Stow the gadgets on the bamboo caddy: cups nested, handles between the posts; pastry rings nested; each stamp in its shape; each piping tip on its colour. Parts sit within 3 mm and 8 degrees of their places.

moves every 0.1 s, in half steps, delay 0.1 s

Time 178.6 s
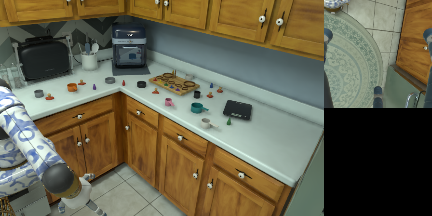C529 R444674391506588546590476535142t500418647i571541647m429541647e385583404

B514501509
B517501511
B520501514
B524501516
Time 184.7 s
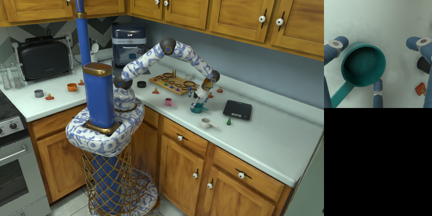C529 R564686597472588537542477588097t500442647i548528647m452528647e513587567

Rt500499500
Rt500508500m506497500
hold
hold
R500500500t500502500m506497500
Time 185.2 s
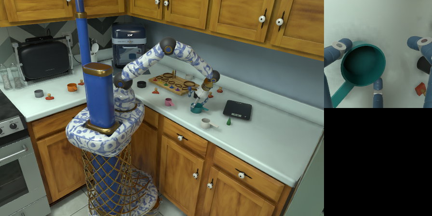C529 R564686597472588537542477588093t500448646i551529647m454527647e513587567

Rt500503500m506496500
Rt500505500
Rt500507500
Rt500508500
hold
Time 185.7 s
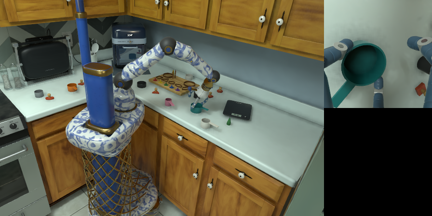C529 R564686597472588537542477588090t500450647i551529647m457527647e513587567

hold
R500486500
R499472504
R493458520
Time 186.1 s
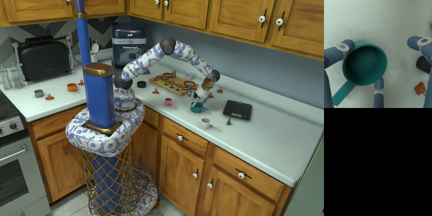C529 R564685597472588537542477588090t500451647i551529647m456528647e513586567

R486452539
R475450564
R471454583
R465466598500502500500
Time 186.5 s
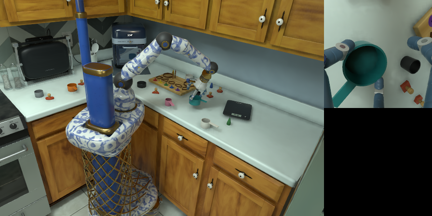C529 R561675607472588537542477588090t500451647i551529647m456528647e508581570

R463476604
R462482606
R464484607500502500500
R464484607
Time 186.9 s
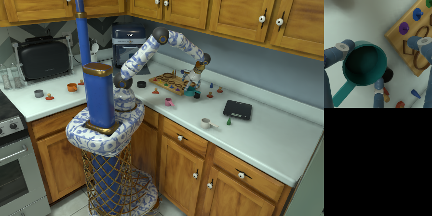C529 R553670629472589537543477587090t500451647i551529647m456528647e503577579

R462482606
R463482604
R465484606500502500500
R464484607
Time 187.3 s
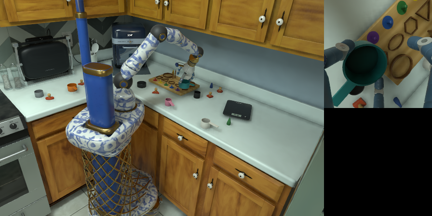C529 R546667652472589537544478587090t500451647i551529647m456528647e500576587

R464484607
R463482604503502500500
R463482604
R464482607
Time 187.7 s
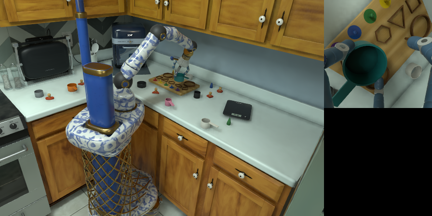C529 R538663674473589537545478586090t500451647i551529647m456528647e499577597

R464484607501502498500
R464484607
R462484606500502500500
R464488607
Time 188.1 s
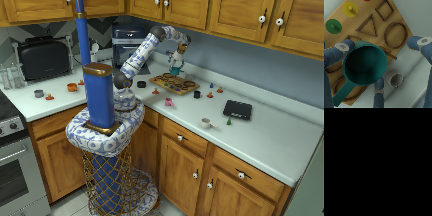C529 R530660696473589537546478586090t500451647i551529647m456528647e499582609

R465496606503502500500
R466502597503504500500
R470510585
R479530566
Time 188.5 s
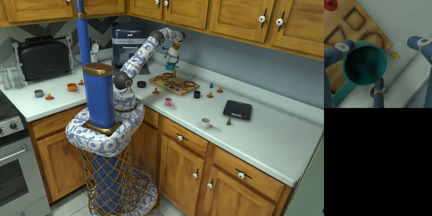C529 R523660718473589537547479585090t500451647i551529647m456528647e497591623

R486544549
R491542533
R493532520
R496520512
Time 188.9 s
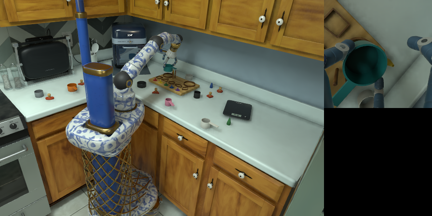C529 R520668727473589537547478585090t500451647i551529647m456528647e497601632

R498512506
R499506504
R499502502
hold
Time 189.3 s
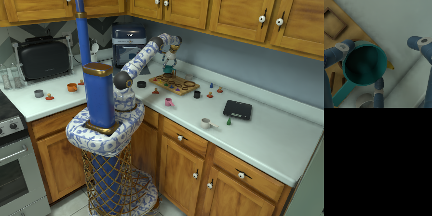C529 R519670729473589538548478585090t500451647i551529647m456528647e497603634

R500500500
hold
hold
R504498495497500498500
R506500492496500495500
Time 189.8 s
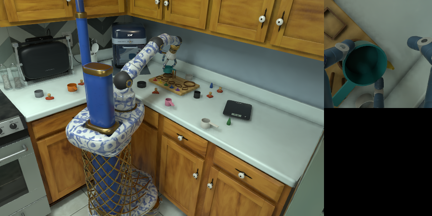C529 R519671729474589538548478585090t500451647i551529647m456528647e497603634

R506504492
R504506495498500499500
R502506497
R501506498
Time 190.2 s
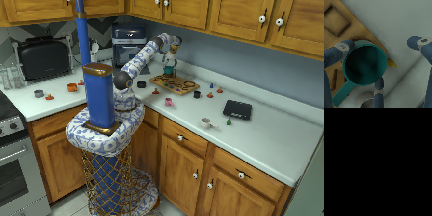C529 R520672727475590536547479586090t500451647i551529647m456528647e497602634

hold
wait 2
R498500499
R498502499
R498504499
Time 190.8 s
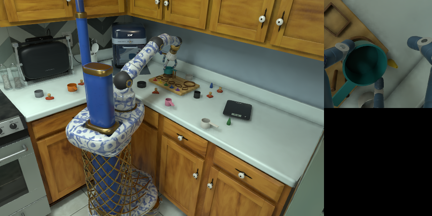C529 R520672727475590536547479586090t500451647i551529647m456528647e497603634

R500506500
R500506500
R500508500
R500514500
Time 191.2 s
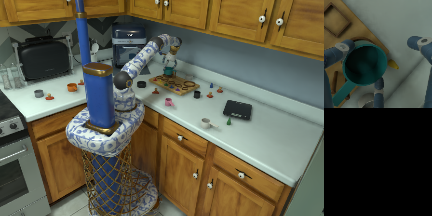C529 R520674727475590536547479586090t500451647i551529647m456528647e497603634

R501520498
R501522498
R501522498498498499500
R500516500
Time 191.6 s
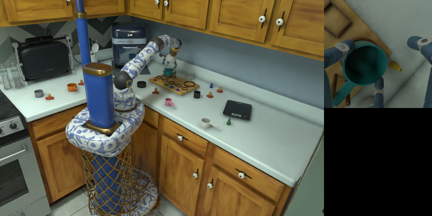C529 R520677727475590536547479586090t500451647i551529647m456528647e497604634

R500510500500500500500
hold
hold
R500500500
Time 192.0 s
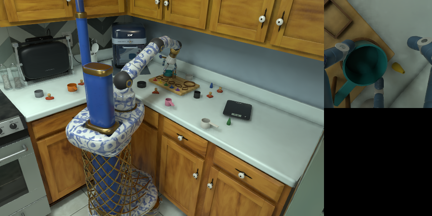C529 R520680727475590535547479586090t500452647i551529647m456528647e498605634

hold
Rt500491500m494504500
hold
Rm494504500
Rt500492499m494502499
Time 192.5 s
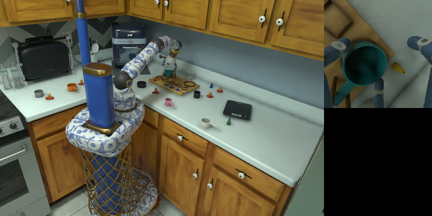C529 R520680727475590535547479586098t500444647i551529647m452531647e498605634

Rt500495500m497500500
Rt500498500m498499500
Rm500498500
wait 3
R498488499t500505500i496498500m504498500
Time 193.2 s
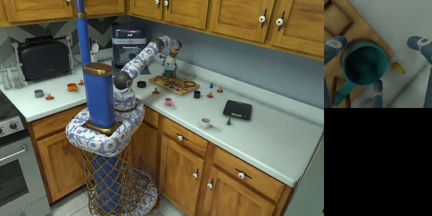C529 R520680727475590535547479586103t500440647i551529647m448530647e498605634

R496476499
R483468493m504498500
R466468485498502499500t500503500i498499500m503498500
R441474476498504499500
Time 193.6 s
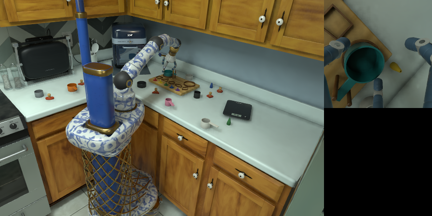C529 R518675726476590536547479586094t500445647i547527647m452528647e497602633

R416484468497506500500t500502500
R404494462496506499500t500500499i496498500m503498500
R399498458496508499500t500504500i491495500m508495500
R396502459496508499500t500499500i499500500m501500500
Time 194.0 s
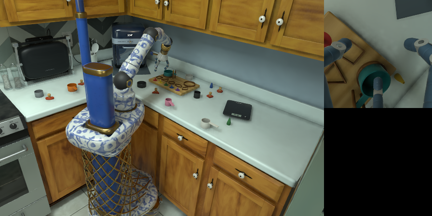C529 R501673719478591535551480584089t500447646i545526647m455526647e488587627

R396504459496506499500t500500501i502501500m498501500
R396504459496506499500t500499500
R398506460494506501500
R398506460494506501500
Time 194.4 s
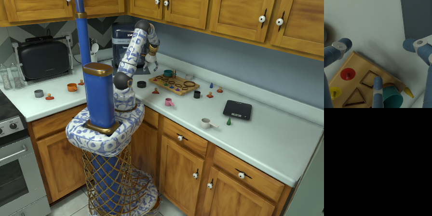C529 R479673711481592534555481581089t500447647i545526647m455526647e476576620

R398506460497506500500
R399504458497508500500
R399504458496508499500
R398504460496506499500
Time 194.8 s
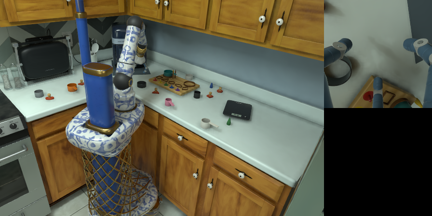C529 R458675702483593533560483578089t500447647i545526647m454526647e465570615

R396506459496506499500
R398506460496508499500
R398504460498508499500
R398504460498508499500
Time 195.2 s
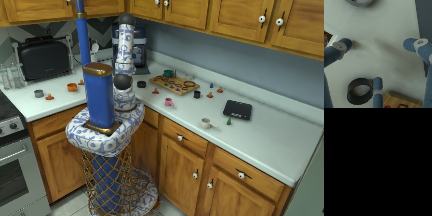C529 R436676694486594532564484576089t500447647i545526647m454526647e454566611

R398504460497506500500
R398506460496506499500
R400506461496508499500
R398504460498508499500
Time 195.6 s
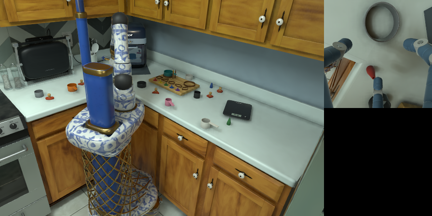C529 R415677685488594531567485573089t500447647i545526647m454526647e444565607

R399504458498508499500
R398504457497508500500
R398506460497508500500
R398506460498508499500
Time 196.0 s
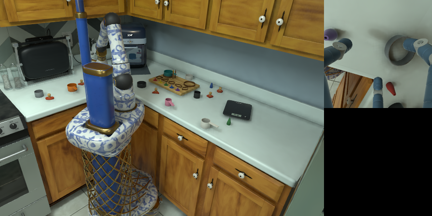C529 R394678677491595530571486569089t500447647i545526647m454526647e434565605

R398504460498508499500
R398504460497506500500
R398506460497506500500
R398506460498508499500
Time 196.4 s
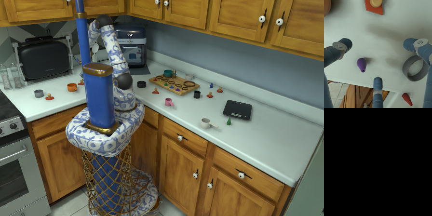C529 R372679668493596528575486565089t500447647i545526647m454526647e423568604

R398504460498508499500
R407504461498506499500
R418504467499506502500
R441504476499504502500
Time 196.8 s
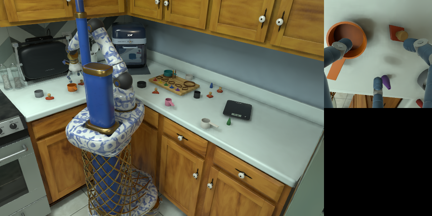C529 R352680660496596527578485561089t500447647i545526647m454526647e411574603

R463502486
R485500494500500500500
hold
hold
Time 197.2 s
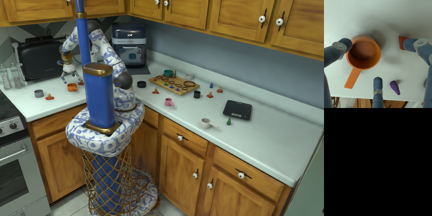C529 R345681657497596527579486560089t500447647i545526647m454526647e405577602

hold
R494502501
R489508502
R490518503
R496526502
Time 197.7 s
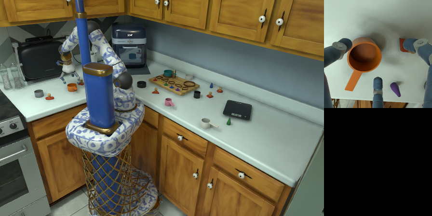C529 R344682658497596527579486560089t500447647i545526647m454526647e404578603

R497526500
R498520499
R501510498
hold
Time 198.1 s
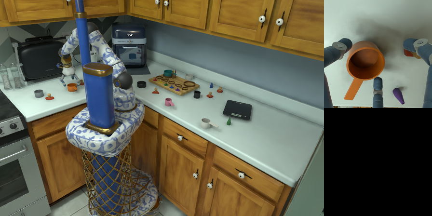C529 R343687658497596527579486560089t500447647i545526647m454526647e402580604

hold
R500500500
Rt500508500m506496500
hold
Rm506497500
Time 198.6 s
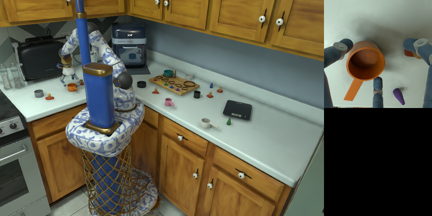C529 R343687658496596527579486560085t500451647i545526647m456525647e402580604

Rm506497500
Rm506497499
Rt500502500m506496499
Rt500503500
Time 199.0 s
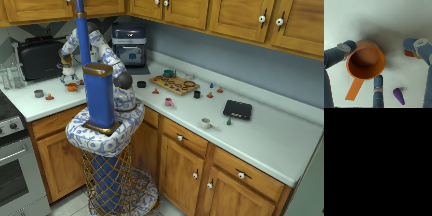C529 R343687658496596527579486560079t500454647i545526647m462523647e402580604

Rt500505500
Rt500506499
Rt500506499
hold
hold
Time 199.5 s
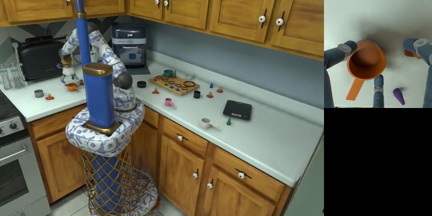C529 R343687658496596527579486560078t500455647i545526647m462524647e402580604

R500488500
R504474501
R518460506
R537452514
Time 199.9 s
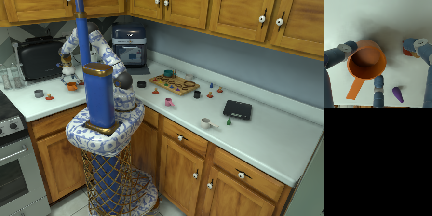C529 R344685658496596527579486560078t500456647i545526647m462524647e403579603

R561450525
R582456533500498500500
R597470537
R603484538
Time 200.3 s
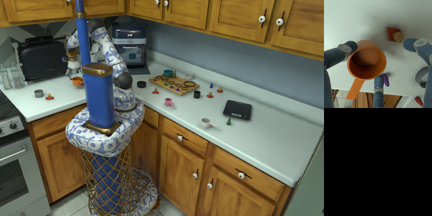C529 R355675662496596527578486561078t500456647i545526647m462524647e413572602

R605492540498498499500
R604494541
R604494541
R605494540500500500500
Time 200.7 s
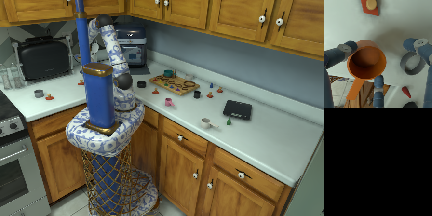C529 R377673671495596527577486562078t500456647i545526647m462524647e425567602

R604494541
R604494541498498499500
R604494541
R605494540
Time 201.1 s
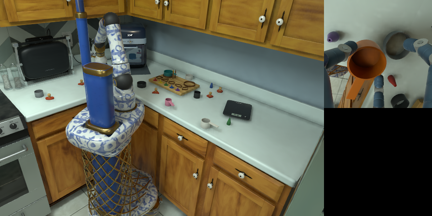C529 R399672679495596527577487562078t500456647i545526647m462524647e434565603

R605494540500500500500
R605494540
R604494541500498500500
R604494541
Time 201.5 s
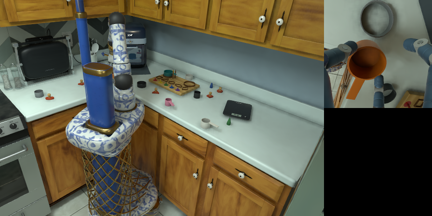C529 R420670688494596526577487563078t500456647i545526647m462524647e441564605

R604494541
R604494541501500498500
R605494540
R605494540501498498500
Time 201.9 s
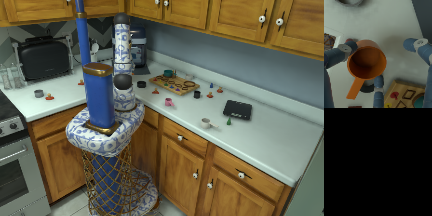C529 R442669697494596526576487564078t500456647i545526647m462524647e448566610

R603494538
R602494540500498500500
R604494541
R604494541
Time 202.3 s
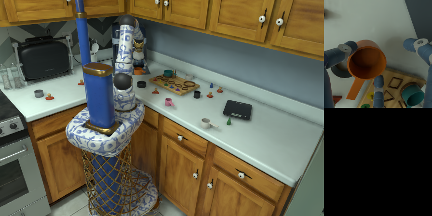C529 R464668705494596526575487565078t500456647i545526647m462524647e456569617

R604494541
R604494541501498498500
R604494541
R605494540
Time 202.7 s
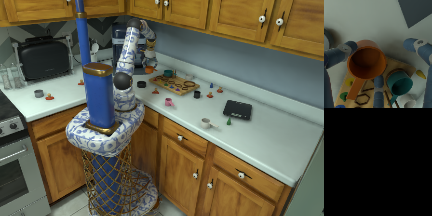C529 R486667714493596526574488566078t500456647i545526647m462524647e465576625

R605496540
R602498540
R593502536500498500500
R578504530
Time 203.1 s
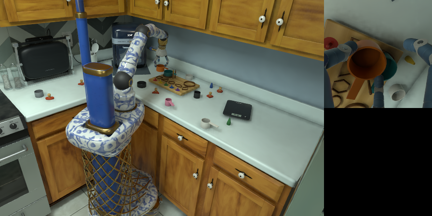C529 R508666722493596526574488566078t500456647i545526647m462524647e477588634

R556506521
R535504516
R520502510
R512502507
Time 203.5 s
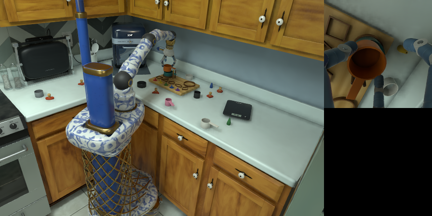C529 R520667727492596525573488567078t500456647i545526647m462524647e485600640

R508500503
R506500502
hold
hold
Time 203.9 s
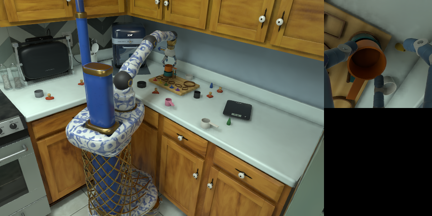C529 R522668728493596526573488567078t500456647i545526647m462524647e486603641

hold
R497504500497498498500
R497508500494498495500
R496508502
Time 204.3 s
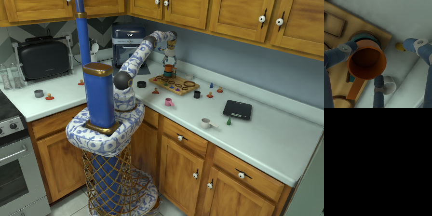C529 R522669728494597524573488568078t500456647i545526647m462524647e486603641

R497506500
R500506500
R500506500
R500506500
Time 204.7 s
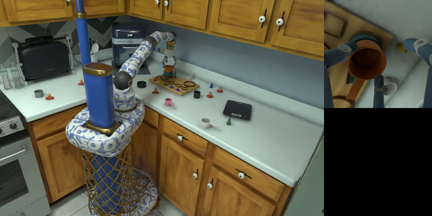C529 R522670728495597523573488568078t500456647i545526647m462524647e486605642

R500508500
R500516500
R500524500
R501526498
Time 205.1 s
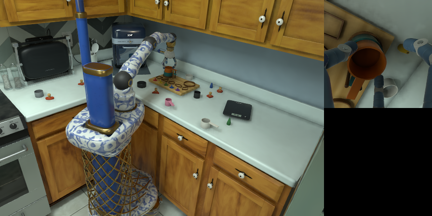C529 R522673728495597523573488568078t500456647i545526647m462524647e486605642

R501524498
R501516498
R500510500
hold
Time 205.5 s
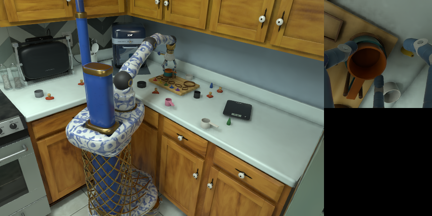C529 R522677728495597523573488568078t500456647i545526647m462524647e486606643

hold
hold
Rt500491500m494503500
Rt500490500
